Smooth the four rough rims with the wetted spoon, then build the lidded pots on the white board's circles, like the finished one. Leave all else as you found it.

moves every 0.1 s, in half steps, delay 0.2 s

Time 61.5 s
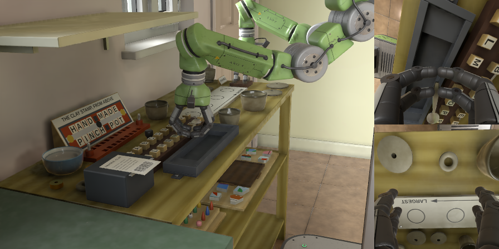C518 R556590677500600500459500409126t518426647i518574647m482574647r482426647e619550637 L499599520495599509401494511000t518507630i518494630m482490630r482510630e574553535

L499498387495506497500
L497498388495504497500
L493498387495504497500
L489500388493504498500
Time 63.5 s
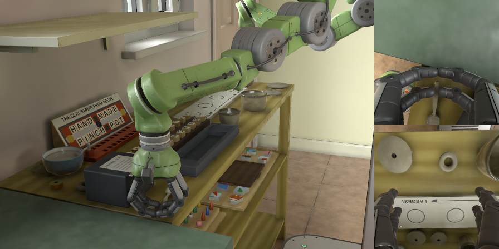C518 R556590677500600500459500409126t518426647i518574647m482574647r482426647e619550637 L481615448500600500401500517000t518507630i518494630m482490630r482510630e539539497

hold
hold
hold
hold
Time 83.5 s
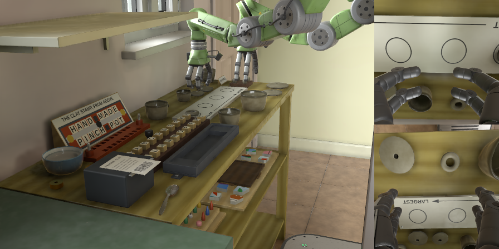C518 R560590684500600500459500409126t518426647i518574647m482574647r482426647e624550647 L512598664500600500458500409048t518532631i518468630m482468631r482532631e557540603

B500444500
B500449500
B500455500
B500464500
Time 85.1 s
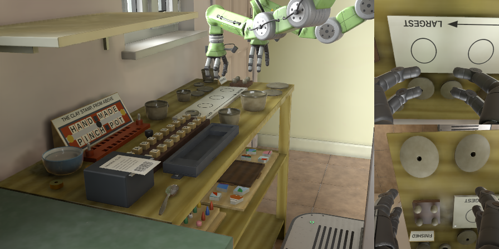C518 R577591721500600500459500409126t518426647i518574647m482574647r482426647e639550680 L529598701500600500458500409048t518532631i518468630m482468631r482532631e572540637

R499530498e496532501 L499530498e498532501
Re496518501 L501516497
R502502499
hold
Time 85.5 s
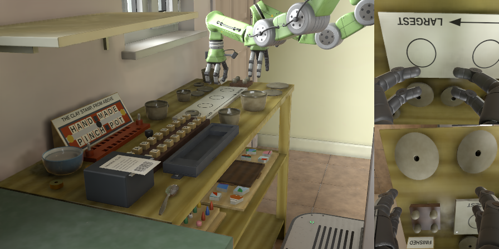C518 R576597721500600500459500409126t518426647i518574647m482574647r482426647e639557680 L529605701500600500458500409048t518532631i518468630m482468631r482532631e572547637

hold
hold
hold
hold
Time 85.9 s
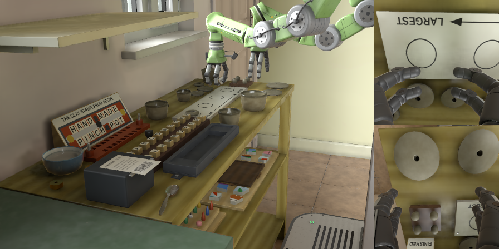C518 R577597721500600500459500409126t518426647i518574647m482574647r482426647e639557680 L529605700500600500458500409048t518532631i518468630m482468631r482532631e572547637

hold
hold
L501498497
hold
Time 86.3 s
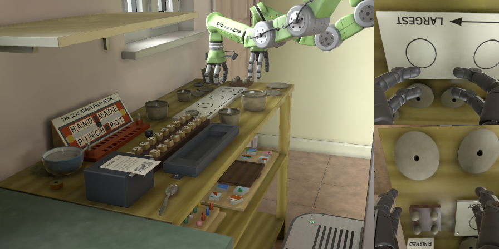C518 R577597721500600500459500409126t518426647i518574647m482574647r482426647e639557680 L529605700500600500458500409048t518532631i518468630m482468631r482532631e572547637

hold
hold
hold
R483498499501492502500t500502500i500499500m500499500r500501500 L489496485
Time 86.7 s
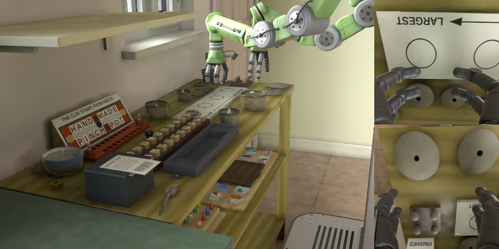C518 R577597721500600500459500409126t518426647i518574647m482574647r482426647e639557680 L529605700500600500458500409048t518532631i518468630m482468631r482532631e572547637

R465498500501484502500t500507500i500493500m500493500r500507500 L475492466
R449498503501478502500t500512500i500488500m500488500r500512500 L458488444
R440498504501476504500t500511500i500489500m500489500r500511500 L447484429
R437498505501474504500t500508499i500490499m500490499r500510499 L437482419
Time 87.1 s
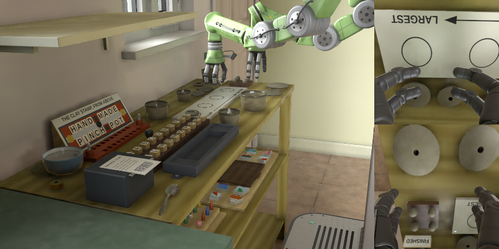C518 R572597721499600500465500406122t518431647i518569647m482569647r482431647e634557683 L525604696500600500458500409048t518532631i518468630m482468631r482532631e571548633

R437500505501472504500t500506500i500489500m500489500r500511500 L437482417
R437498505502472506500t500505500i500489500m500489500r500511500 L437482417
R437498507502472506500t500506500i500488500m500488500r500512500 L437482417
R437498507502472506500t500507500i500489497m500489497r500511497 L437482417
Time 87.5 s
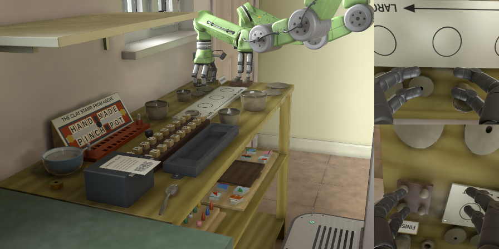C518 R558598723497600500484499401096t518443647i518555647m482555647r482445647e624555687 L512601680500600500458500409048t518532631i518468630m482468631r482532631e566549625

R435498507502472506500t500508500i500489492m500489492r500511492 L436482415
R435500507502472506500t500508500i500487486m500487486r500513486 L436482415
R436500509502472506500t500509496i500492489m500492489r500508489 L437482417
R436502511502474506500t500509492 L438482421500500500500
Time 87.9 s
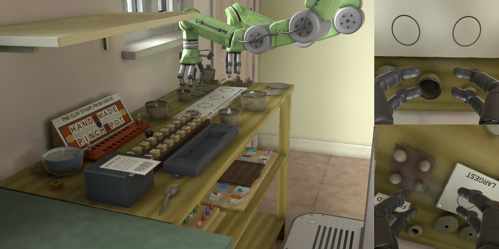C518 R544598725494600500504500400072t518451647i518539642m482539642r482461642e614553691 L499597663500600500458500409048t518532631i518468630m482468631r482532631e560547617

R435502514502474506500t500509489i500499496m500499496r500501496 L441482426
R434504516502472506500 L454486441
R435508520502472508500t500504494 L470490457
R437514528502474508500t500503496 L487494477
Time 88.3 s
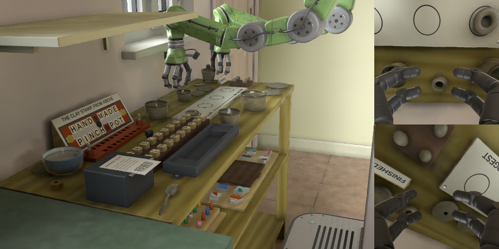C518 R530598727492600499524501403053t518464637i518532632m482532632r482468632e603549695 L486594647500600501458501409048t518532631i518468630m482468631r482532631e553544611

R440520535502478508500t500504498i500498500m500498500r500502500 L498496492
R447528546502484508500t500505501i500491498m500491498r500509498
R457534551500488508500t500500499i500500501m500500501r500500501
R471532547t500499497i500502500m500502500r500498500
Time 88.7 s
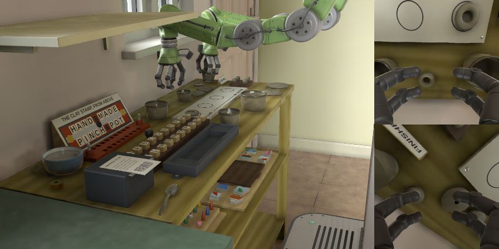C518 R517602733489599498541503409047t518468633i518531631m482531631r482469631e593543701 L483593643500600500458500409048t518532631i518468630m482468631r482532631e552543610

R480526538500496506500
R492516521t500500499
R500506506i500501500m500501500r500499500
hold
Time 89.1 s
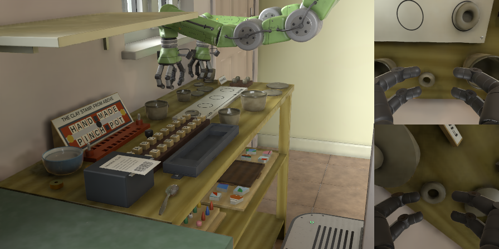C518 R511608741486599497545504411047t518468630i518531630m482531630r482469630e588539707 L483593643500600500458500409048t518532631i518468630m482468631r482532631e552543610

hold
hold
hold
R504498499
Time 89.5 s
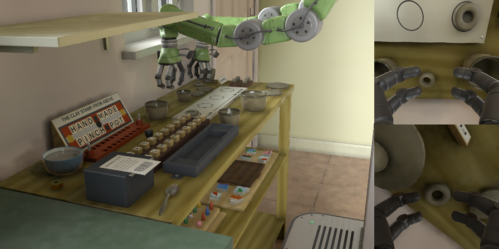C518 R510609742485599497545504411047t518468631i518532630m482532630r482468630e588539707 L483593643500600500458500409048t518532631i518468630m482468631r482532631e552543610

R506496498
hold
hold
hold
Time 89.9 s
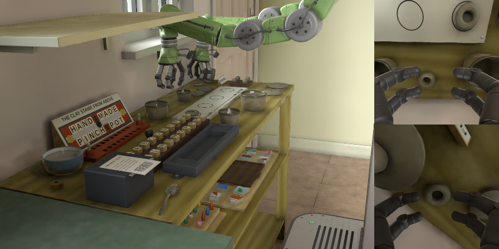C518 R510609742485599497545504411047t518468631i518532630m482532630r482468630e588539707 L483593643500600500458500409048t518532631i518468630m482468631r482532631e552543610

R504510499
R504520499
R504526499
R504520499
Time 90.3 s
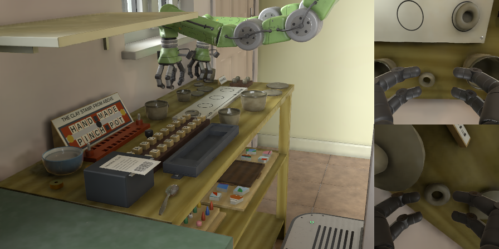C518 R511610742485599497545504411047t518468631i518532630m482532630r482468630e588540707 L483593643500600500458500409048t518532631i518468630m482468631r482532631e552543610

R504516499
R504506499
R503502497
hold
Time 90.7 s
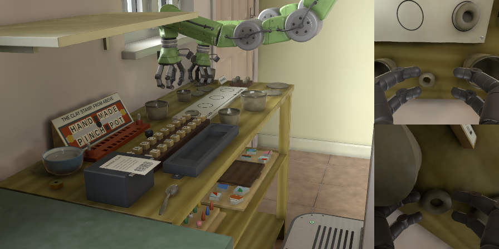C518 R511615743485599497545504411047t518468631i518532630m482532630r482468630e588540707 L483593643500600500458500409048t518532631i518468630m482468631r482532631e552543610

hold
hold
R504500499t500502500i500498501m500497500r500503500
R504502499t500504500i500495500m500495500r500505500
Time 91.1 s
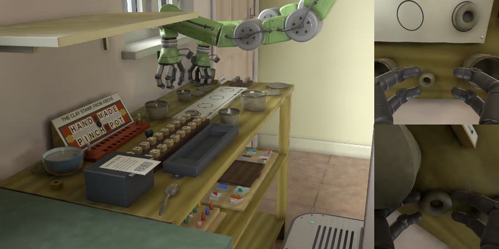C518 R511615743485599497545504411047t518468631i518531630m482532630r482468630e588540707 L483593643500600500458500409048t518532631i518468630m482468631r482532631e552543610

hold
Rt500506500i500495501m500495500r500505500
R502498499i500496501m500495500r500505500
R502494499i500496501m500495500r500505500
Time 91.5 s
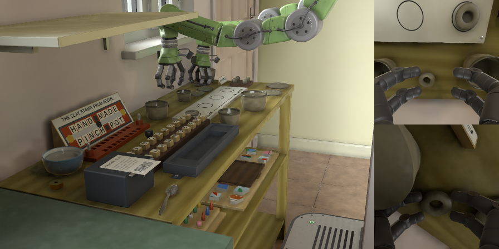C518 R511615742485599497545504411040t518472631i518528630m482527630r482473630e588540707 L483593643500600500458500409048t518532631i518468630m482468631r482532631e552543610

R502490499t500497499i500501500m500495500r500505500
R504484499t500499499i500498499m500497499r500502499
R503464497t500502498i500494497m500495497r500506497
R505446496t500505499i500491497m500492496r500509496
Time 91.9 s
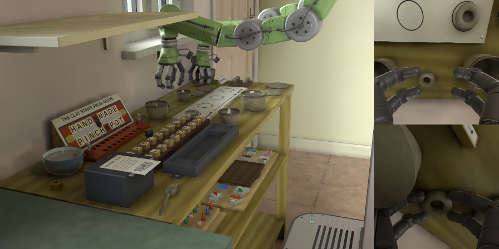C518 R511614743485599497545504411036t518474630i518526631m482524631r482476631e588540707 L483593643500600500458500409048t518532631i518468630m482468631r482532631e552543610

R506434492500502500500
R511436488t500504499i500494498m500493497r500508496
R515450481500504500500i500493498m500492497r500509496
R521472473499506498500
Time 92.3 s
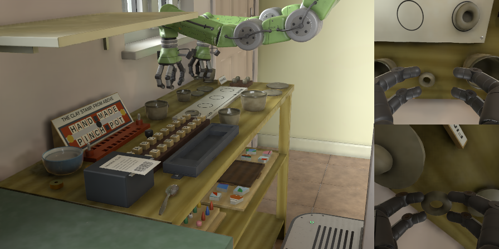C518 R511603742484599497544505410034t518474630i518524630m482524630r482475631e590540706 L483593643500600500458500409048t518532631i518468630m482468631r482532631e552543610

R533494456499512498500
R542506445500514500500i500493497e541536462 Le496500501
R554516431500518500500
R559518421499520498500
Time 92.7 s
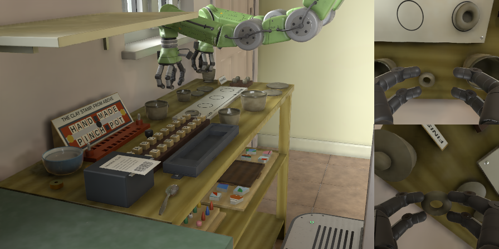C518 R516599735484599499538505408034t518474630i518524630m482524630r482475631e597546700 L483593643500600500458500409048t518532631i518468630m482468631r482532631e552543610

R564524415499522498500
R562522416499522498500
R561522418499522498500
R558520423497520499500
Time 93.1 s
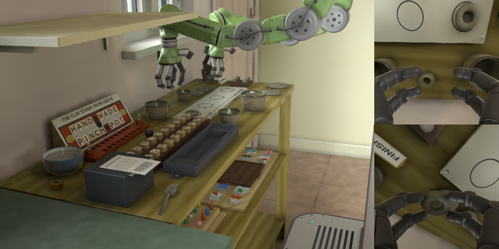C518 R528603719484599501525505403034t518474630i518524630m482524630r482475631e610556688 L483593643500600500458500409048t518532631i518468630m482468631r482532631e552543610

R546518438497516499500
R533512458500512500500
R516506478
hold
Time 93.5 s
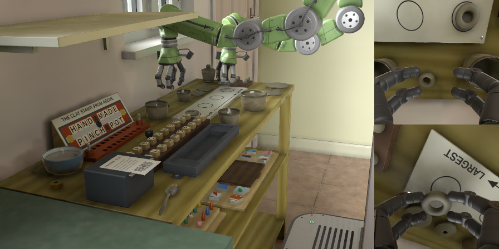C518 R538607705485599503512505401034t518474630i518524630m482524630r482475631e621562681 L483593643500600500458500409048t518532631i518468630m482468631r482532631e552543610

R501500497497500499500t500505497m500493497
hold
R502498499
R502500499
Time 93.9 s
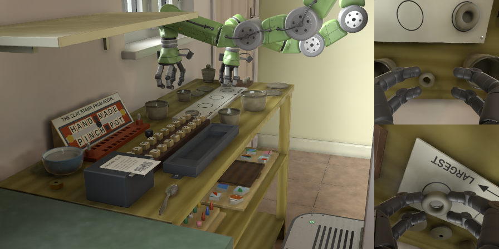C518 R540607703485599503510504401034t519474630i518524630m482524630r482475631e622562681 L483593643500600500458500409048t518532631i518468630m482468631r482532631e552543610

R501508502
R501516502
R501518502
R500516500
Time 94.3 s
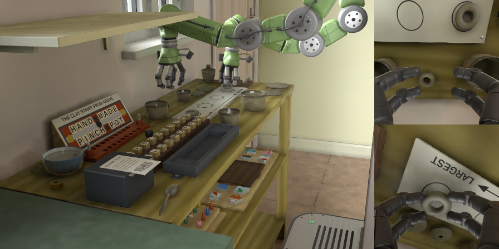C518 R540608704485599502510504401034t519474630i518524630m482524630r482475631e622563681 L483593643500600500458500409048t518532631i518468630m482468631r482532631e552543610

R502510499
R502506499
hold
hold
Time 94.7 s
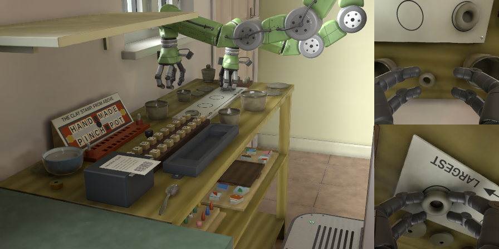C518 R539611704485599503510504401034t519474630i518524630m482524630r482475631e622563681 L483593643500600500458500409048t518532631i518468630m482468631r482532631e552543610

hold
hold
hold
R502502499
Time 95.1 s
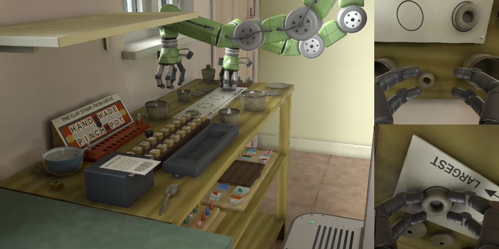C518 R539612704485599503510504401034t519474630i518524630m482524630r482475631e622564681 L483593643500600500458500409048t518532631i518468630m482468631r482532631e552543610

hold
hold
Rt500504498i500494498m500495498r500507497
Rt500501499i500498499m500498499r500503499
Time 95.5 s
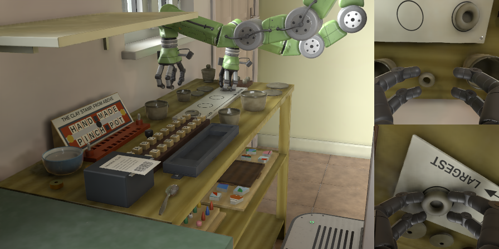C518 R539612704485599503510504401034t519474630i518524630m482524630r482475631e622564681 L483593643500600500458500409048t518532631i518468630m482468631r482532631e552543610

Rt500499500i500501500m500501500r500499500
Rt500498500
Rt500497500i500502500m500503500r500498500
Rt500497500i500503500m500503500r500497500
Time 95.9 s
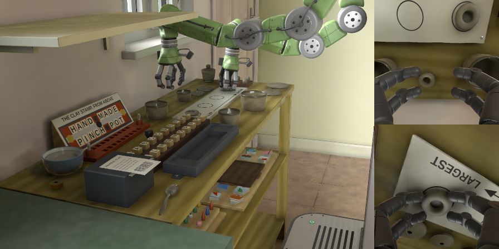C518 R539612704485599502510504401035t519474630i518525630m482524630r482475631e622564681 L483593643500600500458500409048t518532631i518468630m482468631r482532631e552543610

Rt500495501i500507501m500507501r500494500
Ri500508501
Ri500508501
Rm500502500
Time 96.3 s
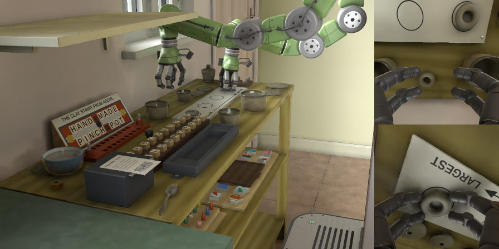C518 R539612704485599502510504401043t519469630i518528630m482529630r482470631e622564681 L483593643500600500458500409048t518532631i518468630m482468631r482532631e552543610

Ri500505502
Rt500501500
hold
hold
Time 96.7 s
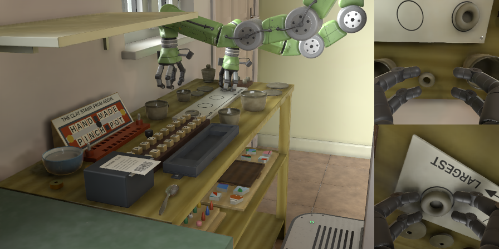C518 R539612704485599502510504401050t519467631i518533630m482532631r482468631e622564681 L483593643500600500458500409048t518532631i518468630m482468631r482532631e552543610

R502488499
R503476497i500502502
R508470491502498499500i500499501
R514474479501494497500i500497499
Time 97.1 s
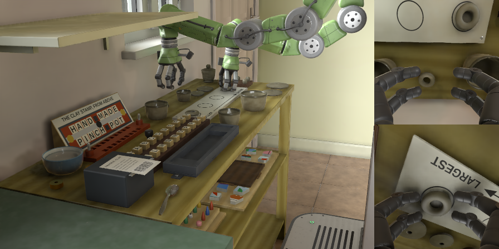C518 R539610704485599502510504401051t519468631i518535631m482532631r482468631e622563681 L483593643500600500458500409048t518532631i518468630m482468631r482532631e552543610

R529484458501486496500i500497499
R545494436500480494500
R555500422500476492500
R559504415501474489500
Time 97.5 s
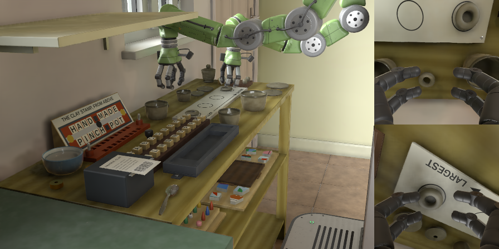C518 R544606698487599502517504402049t519468631i518533631m482532631r482468631e626563678 L483593643500600500458500409048t518532631i518468630m482468631r482532631e552543610

R563506412501472489500
R563506412499472490500
R561506414499474490500
R557506420499476490500
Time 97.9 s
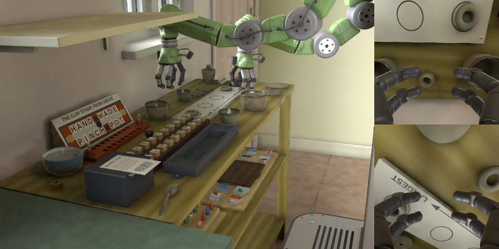C518 R556607680493600501535504406048t519468631i518533631m482532631r482468631e637563674 L483593643500600500458500409048t518532631i518468630m482468631r482532631e552543610

R545504436500480492500
R532502455498486494500
R518502476499492496500
hold
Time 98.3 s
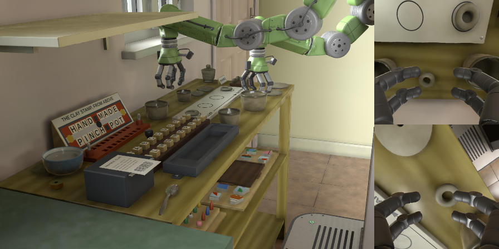C518 R566608666498600501548502413048t519468631i518533631m482532631r482468631e642563673 L483593643500600500458500409048t518532631i518468630m482468631r482532631e552543610

hold
hold
R502512499e502498499 Le498502501
R503524501
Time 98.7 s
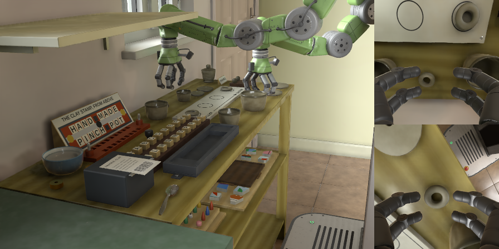C518 R568609663500600500552500414048t519468631i518533631m482532631r482468631e643562672 L483593643500600500458500409048t518532631i518468630m482468631r482532631e552543610

R504530499
R502526499
R502518499
R503510501
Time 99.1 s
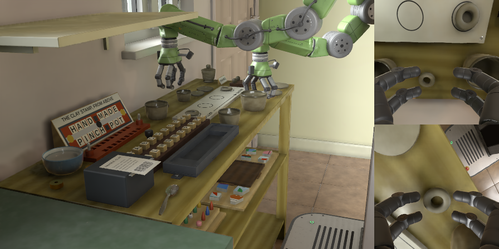C518 R568613663500600500552500414048t519468631i518533631m482532631r482468631e643564673 L483593643500600500458500409048t518532631i518468630m482468631r482532631e552544610

hold
R502500499
hold
hold
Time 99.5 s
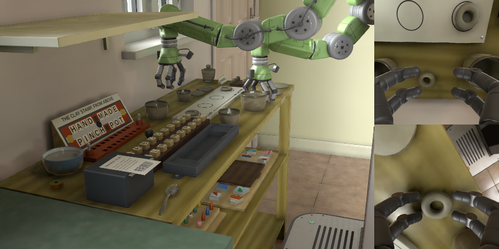C518 R568616663500600500552500414048t519468631i518533631m482532631r482468631e644564673 L483593643500600500458500409048t518532631i518468630m482468631r482532631e552544610

R500502500t500502500i500497500m500498500r500502500
R500504500t500504500i500495500m500495500r500505500
Rm500495500
Rt500505500i500495500m500495500r500505500
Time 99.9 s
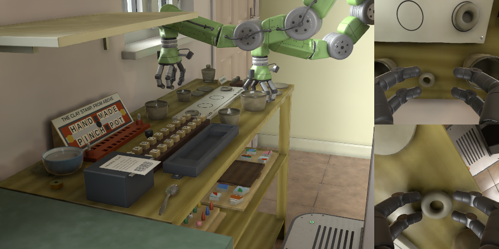C518 R568616663500600500552500414046t519469631i518531631m482531631r482469631e643564673 L483593643500600500458500409048t518532631i518468630m482468631r482532631e552544610

R504498501t500505500i500495500m500495500r500505500
R504494501i500495500m500495500r500505500
R502490499t500498500i500500499m500499500r500505500
R500484500t500498499i500499499m500499499r500501499
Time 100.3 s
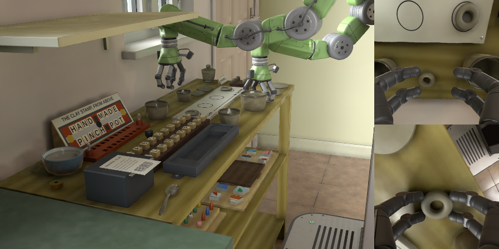C518 R568616663500600500551500414036t519475631i518526631m482525631r482475631e644564673 L483593643500600500458500409048t518532631i518468630m482468631r482532631e552544610

R498466501t500501498i500495498m500496498r500504498
R494448502t500504498i500492498m500493497r500506497
R484434503i500493498
R475436506
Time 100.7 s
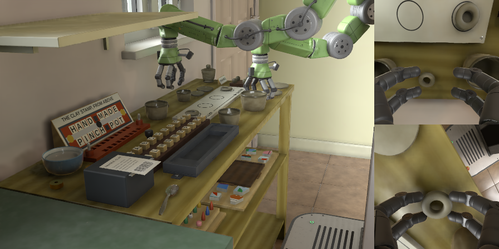C518 R568612663500600500552500414037t519473630i518526630m482525631r482476631e643563673 L483593643500600500458500409048t518532631i518468630m482468631r482532631e552544610

R465452509
R460474512
R442496516
R424512519
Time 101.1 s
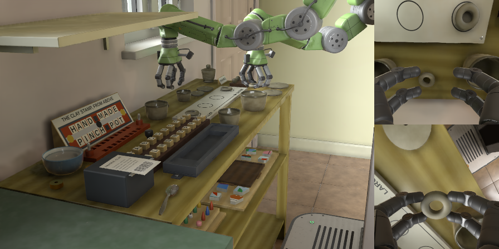C518 R561600665500600500551500414034t519474630i518524630m482523630r482476630e635557672 L483593643500600500458500409048t518532631i518468630m482468631r482532631e552544610

R411522523
R405526525t500504499i500493498m500494498r500508497
R406526527i500493497m500493498r500509497
R413524525i500492497
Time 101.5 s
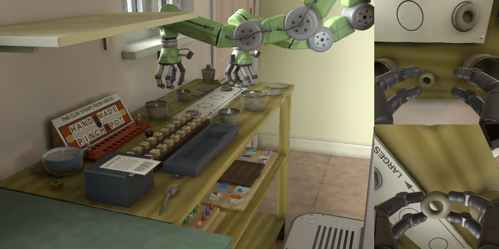C518 R548602668501600500552500414034t519474630i518524630m482523630r482476630e622556672 L483593643500600500458500409048t518532631i518468630m482468631r482532631e552544610

R433518519t500504498
R454512512
R477506507r500509496
hold
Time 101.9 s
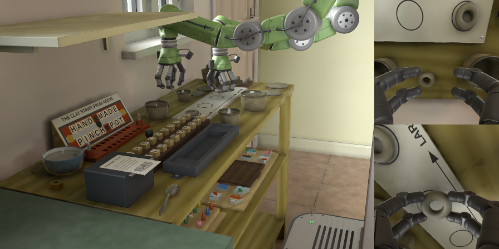C518 R529607674501600500552500414033t519475630i518524630m482523630r482477630e604554673 L483593643500600500458500409048t518532631i518468630m482468631r482532631e552544610

Rt500503499i500494498m500494498r500507497
Rt500502499i500495498m500496498r500506498
R502500499
R502510499
